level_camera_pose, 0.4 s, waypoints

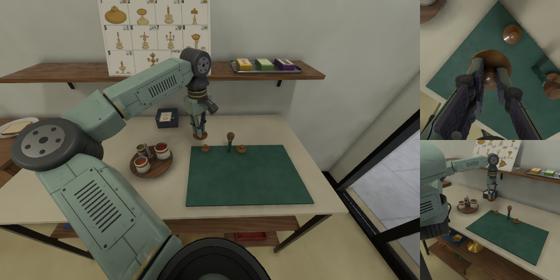R -40 369 459, 1 100 0, 71 -1 70, 15. Base. Camera 554, 0 68 73, 100 0 0
R490592365501600500571499570015 B500500500

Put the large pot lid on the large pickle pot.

R449595364500600500571500571000
